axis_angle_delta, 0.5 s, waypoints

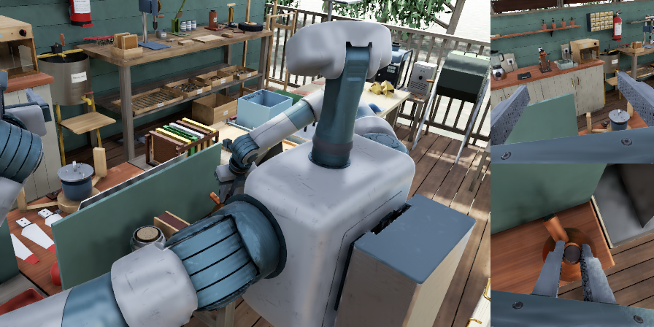R 588 -308 138, 39 -14 -91, -33 -94 0, 23. L 568 343 621, 98 -20 -7, -20 -98 3, 128. Base. Camera -254 543 918, 59 -65 -47, -71 -70 8

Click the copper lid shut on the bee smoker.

right position: -1.4 13.8 11.9; rotation: -0.01 0.00 1.00 35.0; gripper: 1.4
left position: 0.0 0.1 0.0
base: 0.0 0.0 0.0
